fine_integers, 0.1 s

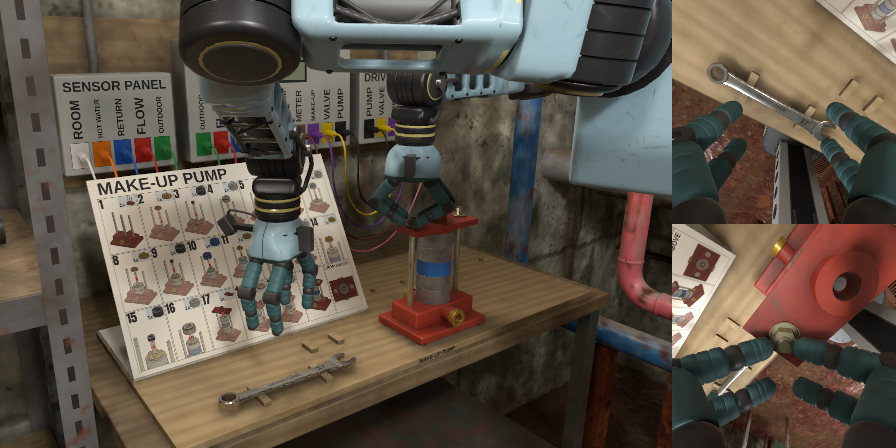R 380 12 197, 0 1 -100, -89 -45 0, 13, tips 19 -15 109, 19 15 109, -19 14 109, -19 -14 109. L 438 239 122, 1 -1 -100, 29 -96 1, 68, tips 18 43 131, 19 -42 131, -19 -42 131, -19 42 131. Base. Camera -110 757 464, 63 -73 -28, -76 -65 0
38043,1208,19734,-26693,16441,22,1308,1860,-1477,10869,1857,1451,10870,-1857,1440,10897,-1857,-1415,10907,43847,23865,12207,31009,4521,66,6843,1804,4265,13131,1857,-4199,13079,-1857,-4205,13082,-1857,4235,13090,0,0,0

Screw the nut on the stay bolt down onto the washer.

37631,930,19688,-28567,12947,43,1316,1860,-1468,10858,1857,1487,10866,-1857,1466,10914,-1857,-1434,10922,43851,23861,12201,31020,4523,69,6813,1807,4234,13085,1857,-4237,13077,-1857,-4198,13081,-1857,4236,13091,-15,3,-1
